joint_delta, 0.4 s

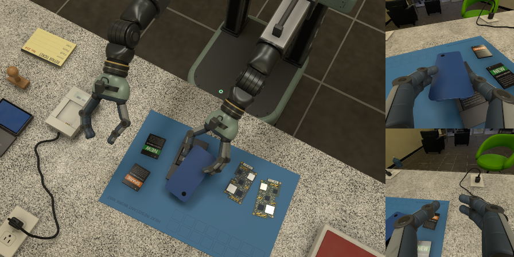R joints -3 92 229 18 -34 71, 902 -83 166, 83 22 -51, 23 -97 -3, 36, tips 0 -27 146, 12 25 146, -12 26 146. L joints -1 82 135 13 -25 66, 804 137 61, 84 -10 -54, -20 -97 -13, 61, tips 0 44 145, 12 -29 146, -12 -40 147. Torso joints 670. Camera 1165 290 1117, -37 -18 -91, -50 87 3

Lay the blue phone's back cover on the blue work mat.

R500500500500500500501t500500500i500500500m500500500 L608519577843312051485t500496500i500499500m500507500
